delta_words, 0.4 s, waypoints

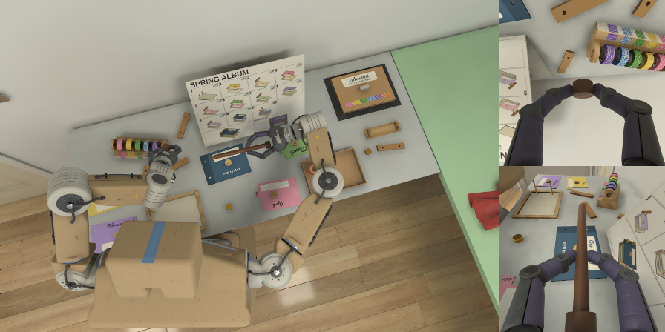R 11 1154 353, -87 46 -20, -22 0 98, 9, tips 0 -13 145, 0 12 146. L -283 1104 338, -14 79 60, -98 0 -22, 21, tips 0 21 145, 0 -17 145. Base. Camera 1264, 1 97 24, 100 -1 0

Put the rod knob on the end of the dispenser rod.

R right 1 tipaway 0 close 9t500526486i500463476 L right 1 tipaway 0 close 15t500481492i500527487 B497515499
